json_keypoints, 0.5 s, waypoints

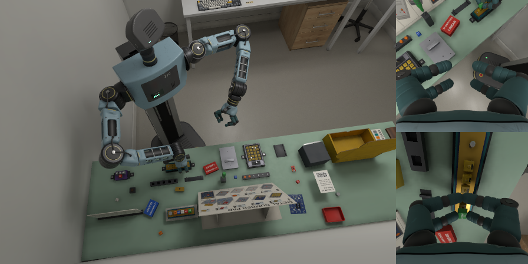R 394 -119 855, 0 0 -100, -93 38 0, 0, tips 19 -6 109, 19 7 108, -19 15 108, -19 -13 108. L 382 185 989, 20 -58 -79, -94 -33 0, 29, tips 19 22 109, 19 -23 109, -19 -22 109, -19 23 109. Base. Camera 811 -217 2055, -40 22 -89, 58 81 -6
{"right": {"points": [393.6, -118.8, 975.4, 403.0, -122.7, 855.4, 384.4, -115.1, 855.4], "thumb": [18.6, -5.7, 108.6], "index": [18.6, 7.5, 108.2], "middle": [-18.6, 14.7, 108.3], "ring": [-18.6, -13.5, 108.3]}, "left": {"points": [357.6, 254.3, 1083.3, 359.1, 176.5, 988.7, 405.2, 192.9, 988.7], "thumb": [18.6, 22.5, 108.9], "index": [18.6, -22.7, 109.1], "middle": [-18.6, -22.4, 109.0], "ring": [-18.6, 22.5, 109.1]}, "base": [0.0, 0.0, 0.000]}

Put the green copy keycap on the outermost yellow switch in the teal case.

{"right": {"points": [392.7, -118.6, 965.6, 401.9, -122.9, 845.6, 383.6, -114.6, 845.6], "thumb": [18.6, -5.1, 107.5], "index": [18.6, 6.0, 107.2], "middle": [-18.6, 13.0, 107.1], "ring": [-18.6, -11.1, 106.7]}, "left": {"points": [357.8, 254.2, 1083.4, 359.1, 176.6, 988.7, 405.3, 192.9, 988.6], "thumb": [18.6, 22.2, 109.0], "index": [18.6, -22.9, 109.3], "middle": [-18.6, -22.1, 109.1], "ring": [-18.6, 22.4, 109.3]}, "base": [0.0, 0.1, 0.001]}
